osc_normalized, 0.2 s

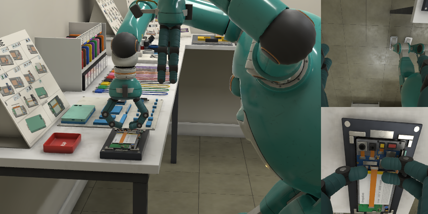R 462 51 797, -2 1 -100, -99 -13 2, 17, tips 0 -18 129, 12 16 131, -12 17 130. L 321 382 1038, 0 0 -100, 0 -100 0, 126, tips 0 75 145, 12 -74 147, -12 -74 147. Base. Camera 250 1468 1251, 8 -96 -26, -100 -9 2

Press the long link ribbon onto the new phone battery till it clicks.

[-0.013, 0.040, -0.003, -0.010, 0.033, 0.000, 0.73, 0.000, 0.000, 0.000, 0.000, 0.000, 0.000, 0.000, 0.000, 0.000, 0.000, 0.000, 0.000, 0.000, 0.000, 0.000, -1.00, 0.000, 0.000, 0.000, 0.000, 0.000, 0.000, 0.000, 0.000, 0.000, 0.000, 0.000, 0.000]
